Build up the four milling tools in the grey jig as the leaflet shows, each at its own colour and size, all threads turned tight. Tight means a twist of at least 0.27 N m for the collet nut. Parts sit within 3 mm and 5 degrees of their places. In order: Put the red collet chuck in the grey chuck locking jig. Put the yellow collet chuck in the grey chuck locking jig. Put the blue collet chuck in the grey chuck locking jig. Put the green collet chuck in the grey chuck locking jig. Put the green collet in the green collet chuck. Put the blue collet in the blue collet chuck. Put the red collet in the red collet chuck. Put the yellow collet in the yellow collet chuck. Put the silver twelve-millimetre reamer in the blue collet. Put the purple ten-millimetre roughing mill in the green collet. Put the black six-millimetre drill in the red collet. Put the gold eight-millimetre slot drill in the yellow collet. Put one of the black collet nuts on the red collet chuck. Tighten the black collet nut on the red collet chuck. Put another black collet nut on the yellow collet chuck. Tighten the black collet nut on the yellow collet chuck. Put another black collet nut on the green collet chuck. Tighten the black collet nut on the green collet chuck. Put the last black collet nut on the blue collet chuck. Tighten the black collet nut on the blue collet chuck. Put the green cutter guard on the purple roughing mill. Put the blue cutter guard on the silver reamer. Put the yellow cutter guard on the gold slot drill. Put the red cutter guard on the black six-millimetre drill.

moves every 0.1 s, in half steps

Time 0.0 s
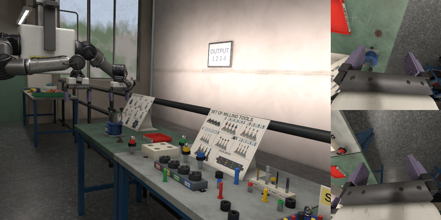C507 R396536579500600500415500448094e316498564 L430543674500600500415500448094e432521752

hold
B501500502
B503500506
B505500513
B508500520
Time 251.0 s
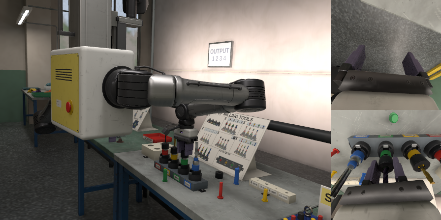C507 R524584538500600500443500583035e569515473 L429586598500600500562500421094e351565591

R500500500500618498500
R500500500500618498500e501514496
R500500500500618500500
R500500500500618500500
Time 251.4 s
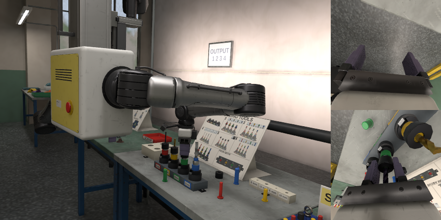C507 R524584538501600500527500596035e569519472 L428587598500600500562500421094e351565591

R500500500500618500500e501514494
R500500500500618500500
R500500500500618500500
R500500500500616500500
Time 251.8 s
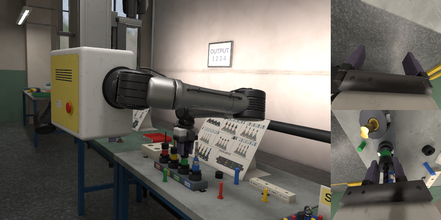C507 R524584537500600499591500541035e568523471 L428586598500600500562500421094e351565592

R500500500500616498500e498514498
R500500500500618498500
R500500500500618498500
R500500500500618500500e499518494
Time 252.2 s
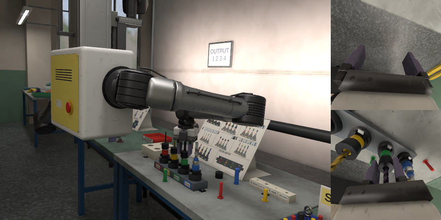C507 R524584537500600499590499456035e568527470 L428586598500600500562500421094e351565592

R500500500500616500500
R500500500500618498500
R500500500500618498500
R500500500500616498500e497518495
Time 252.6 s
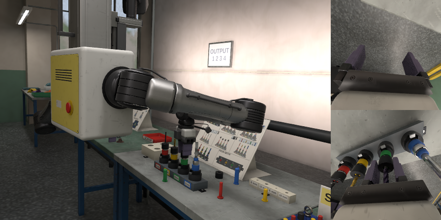C507 R523584538500600499525500403035e567532469 L428586598500600500562500421094e351565592

R500500500500608500511
R500500500500568500500
R500500500500528500500
hold
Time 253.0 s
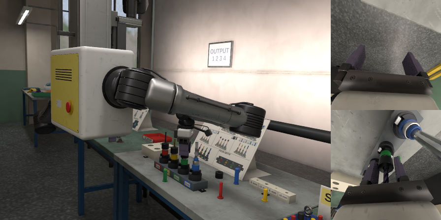C507 R524584538500600500473500404044e567534468 L428587598500600500562500421094e351565591

hold
hold
hold
hold
R500500500500450500500
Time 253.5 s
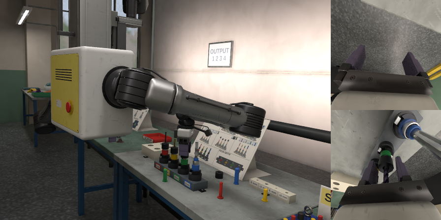C507 R524584538500600500476500403046e567534468 L428587598500600500562500421094e351565591

R500500500500402500500e505476505
R500500500500384500500
R500498500500382500500
R500498500500380500500
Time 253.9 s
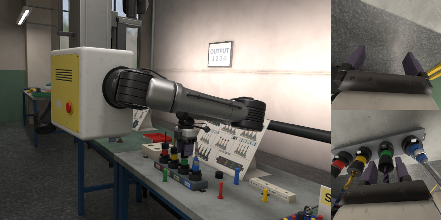C507 R523584538500600500558500418046e568530469 L429586598500600500562500421094e351565592

R500500500500380500500e503476505
R500500500500380500500
R500500500500382500500
R500500500498382500500
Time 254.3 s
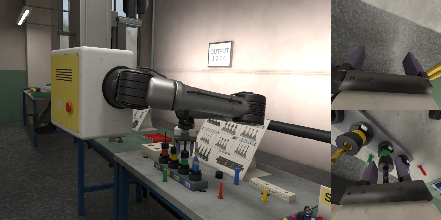C507 R524584537500600500600500493046e568525470 L429587598500600500562500421094e351565591

R500500500500382500500e503474505
R500500500500382500500
R500498500500382500500
R500500500500382500500
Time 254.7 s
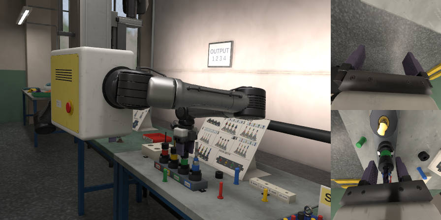C507 R524584537500600500569500572046e569521472 L429586598500600500562500421094e351565592

R500500500500382500500
R500500498500382500500e499482506
R500500500500382500500
R500500500500382500500
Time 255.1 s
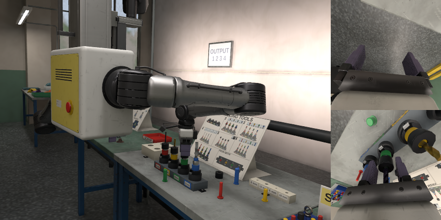C507 R524584537500600500489500599046e569518472 L429586598500600500562500421094e351565591

R500500500500382500500e499484506
R500498500500382500500
R502500500500382500500
R500500500500382500500e499480506
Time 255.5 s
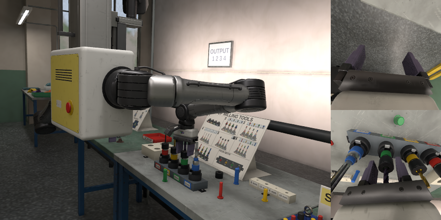C507 R524584537500600500416500555046e569515473 L429586598500600500562500421094e351565592

R500500500500382500500
R500500500500380500500
R500500500500390500477
R500498500500430500500
